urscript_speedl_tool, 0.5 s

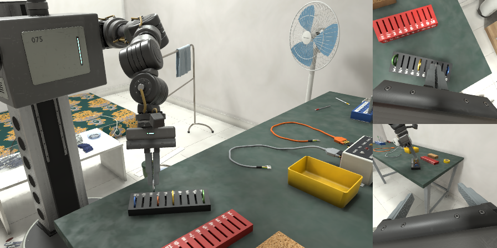R -487 357 532, 93 29 -21, -12 -30 -95, 110. L -87 388 591, 2 90 -43, -100 0 -6, 3. Camera 469, -1 39 92, 100 3 0

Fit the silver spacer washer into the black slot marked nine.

speedl(in_tool([0.000, 0.000, 0.000, 0.00, 0.00, 0.00]), a=5) # right
rq_move(0) # right
speedl(in_tool([-0.019, 0.036, 0.040, 0.01, 0.00, 0.00]), a=5) # left
rq_move(254) # left
